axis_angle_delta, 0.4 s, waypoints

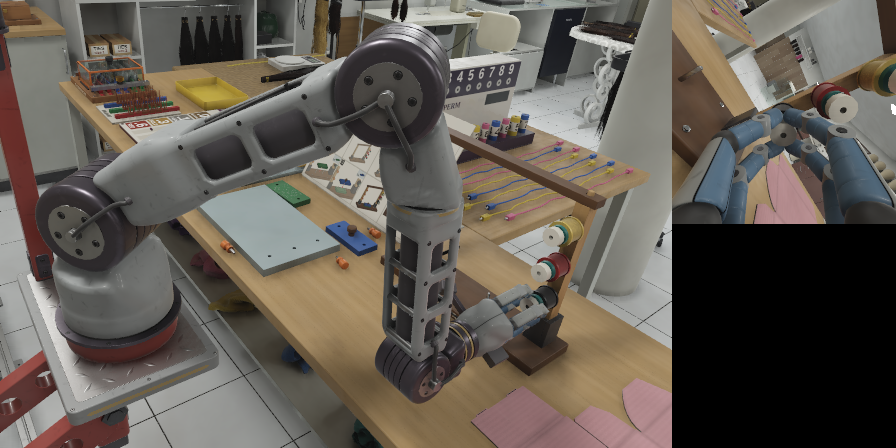R 801 -336 121, 100 -1 -1, 0 -41 91, 0, tips 19 -8 147, 18 7 146, -18 8 146, -18 -7 145. Base. Camera 120 -678 648, 54 67 -51, 81 -59 8

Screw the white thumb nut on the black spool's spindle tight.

position: -0.1 0.0 0.1; rotation: 1.00 -0.01 0.00 56.0; gripper: 0.2; thumb: 0.0 -0.1 0.0; index: 0.0 0.1 0.1; middle: 0.0 0.0 0.0; ring: 0.0 -0.1 0.1
base: 0.0 0.1 0.0
